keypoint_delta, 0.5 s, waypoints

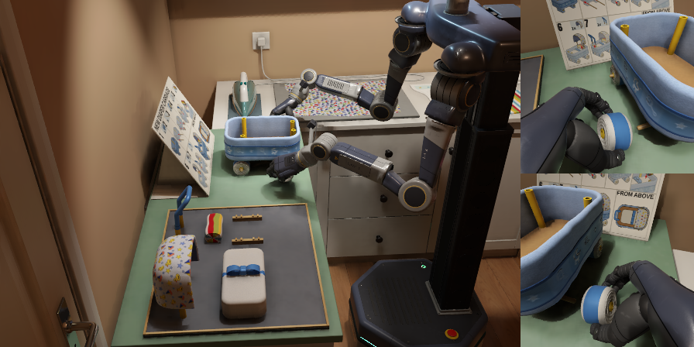R 50 929 1770, 0 83 -55, -100 0 1, 51, tips 15 13 124, 24 80 125, 6 78 125, -10 42 56, -22 42 51. L 51 926 1479, 0 84 55, 100 0 1, 51, tips 16 -13 124, 24 -80 125, 6 -80 125, -10 -43 56, -22 -42 51. Base. Camera 973, -2 53 85, 100 3 0

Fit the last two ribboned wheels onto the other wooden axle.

R499509477487500498517500497t502523496i499488498m500489497r500500500l500500500 L500510523486498502515498503t502477496i499512499m500510498r500501500l501501501 B500500500
